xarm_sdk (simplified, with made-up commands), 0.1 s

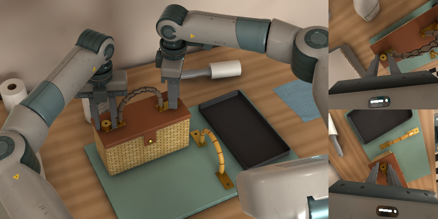R 754 -99 998, 0 0 -100, -87 50 0, 32. L 739 101 998, 0 1 -100, -31 -95 0, 32. Base. Camera -176 278 2018, 64 -24 -73, -37 -93 -2
right.set_servo_cartesian([754.1, -98.9, 998.5, -179.9, 0.0, -120.0])
right.set_gripper_position(211)
left.set_servo_cartesian([739.5, 100.7, 998.3, -179.8, 0.3, -17.9])
left.set_gripper_position(210)
base.move(0.0, 0.0, 0.0)

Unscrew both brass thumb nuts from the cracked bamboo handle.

right.set_servo_cartesian([754.3, -98.3, 998.5, -180.0, 0.0, -155.5])
left.set_servo_cartesian([739.8, 101.0, 998.4, -180.1, 0.1, -53.9])
